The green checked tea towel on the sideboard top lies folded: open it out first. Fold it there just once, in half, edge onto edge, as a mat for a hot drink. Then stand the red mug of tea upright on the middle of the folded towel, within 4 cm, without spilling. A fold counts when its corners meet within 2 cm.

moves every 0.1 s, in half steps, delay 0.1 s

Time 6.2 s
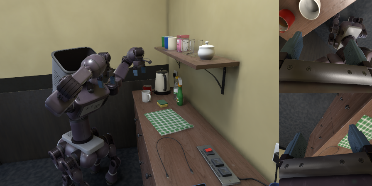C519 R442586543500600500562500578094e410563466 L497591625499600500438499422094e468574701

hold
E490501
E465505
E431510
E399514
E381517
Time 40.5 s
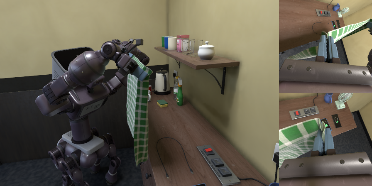C519 R503546427573558464485462409003e397566456 L487546560566542438464444425003e505564650

hold
hold
hold
hold
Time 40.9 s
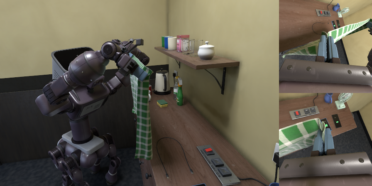C519 R503546427573558464485462409003e397566457 L487546560566542438464444425003e505564650

hold
hold
hold
hold
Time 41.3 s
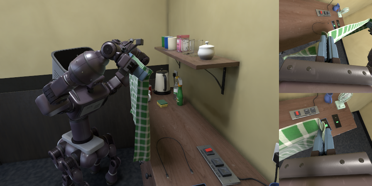C519 R503546427573558464485462409003e397566457 L487546560566542438464444425003e505564650

hold
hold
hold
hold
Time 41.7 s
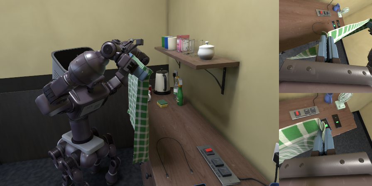C519 R503546427573558464485462409003e397566457 L487546560566542438464444425003e505564650

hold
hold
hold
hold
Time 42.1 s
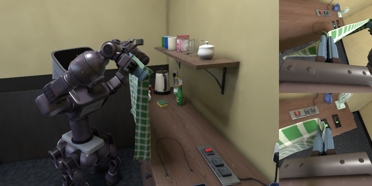C519 R503546427573558464485462409003e397566457 L487546560566542438464444425003e505564650

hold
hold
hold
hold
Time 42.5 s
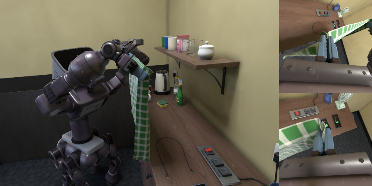C519 R503546427573558464485462409003e397566457 L487546560566542438464444425003e505564650

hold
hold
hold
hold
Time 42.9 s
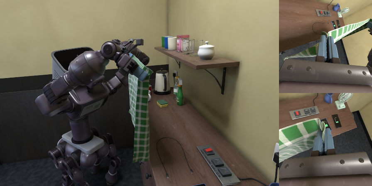C519 R503546427573558464485462409003e397566457 L487546560566542438464444425003e505564650

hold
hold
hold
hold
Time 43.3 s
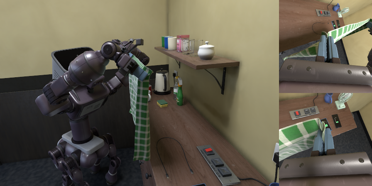C519 R503546427573558464485462409003e397566457 L487546560566542438464444425003e505564650

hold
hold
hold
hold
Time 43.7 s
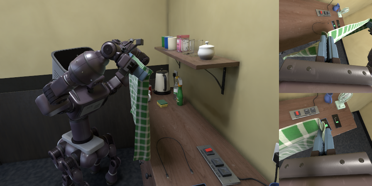C519 R503546427573558464485462409003e397566457 L487546560566542438464444425003e505564650

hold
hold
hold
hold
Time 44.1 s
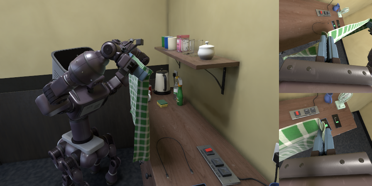C519 R503546427573558464485462409003e397566457 L487546560566542438464444425003e505564650

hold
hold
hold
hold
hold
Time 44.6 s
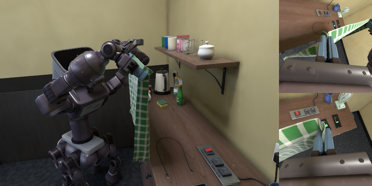C519 R503546427573558464485462409003e397566457 L487546560566542438464444425003e505564650

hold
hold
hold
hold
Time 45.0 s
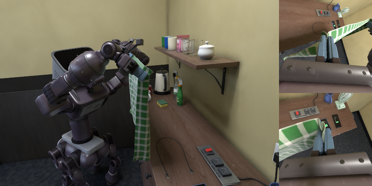C519 R503546427573558464485462409003e397566457 L487546560566542438464444425003e505564650

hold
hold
R497532499 L513528505502500504500
R496566500 L527560508505500507500
R500596500499500498500 L546586511508498509500
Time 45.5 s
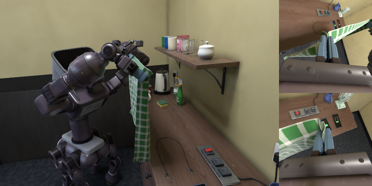C519 R503548427573558464485461409003e396566456 L488547560565543438465444425003e506564651

R508602503 L554592509510498509500e518550542
R518600505 L563592514513498510500
R532590508499500498500 L569590514515496509500
R543586510498500496500 L575586513517494510500
